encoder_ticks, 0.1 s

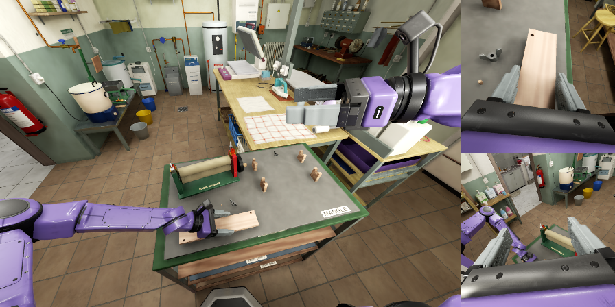R joints 146 84 77 127 124 52 -24, 401 -149 1369, 46 85 -25, 87 -48 -5, 94. L joints 90 47 55 124 55 6 11, 378 -9 893, 13 -82 -56, -99 -16 0, 59. Torso joints 782. Base. Camera 132 -5 1502, 72 -4 -69, -6 -100 0
3713,3005,2920,3491,3462,2644,1771,94,3071,2588,2671,3459,2670,2121,2175,59,782,0,0,2048

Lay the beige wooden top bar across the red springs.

3714,3006,2921,3492,3462,2644,1771,94,3115,2589,2654,3476,2693,2120,2180,50,782,0,0,2048
